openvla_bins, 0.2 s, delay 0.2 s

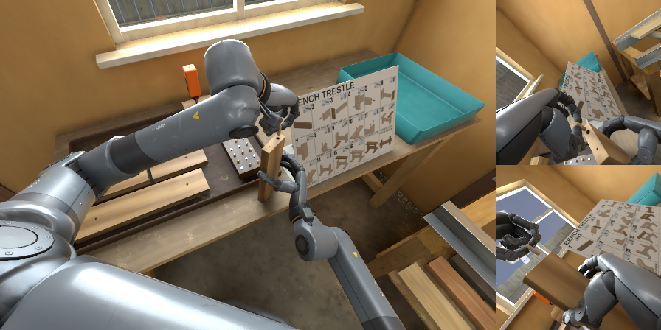R 64 1 615, -78 -51 36, 63 -63 46, 63, tips 17 7 124, 27 87 125, 6 87 124, -16 87 121. L 72 -84 529, 5 54 84, -73 59 -34, 0, tips 17 -36 107, 25 -54 109, 6 -45 63, -14 -42 57. Base. Camera 1499, 0 -60 -80

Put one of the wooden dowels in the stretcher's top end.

128 128 128 128 128 128 129 128 128 128 128 128 128 128 128 128 128 128 128 128 129 131 125 127 129 1 128 128 128 128 128 128 128 128 128 128 128 128 128 128 128
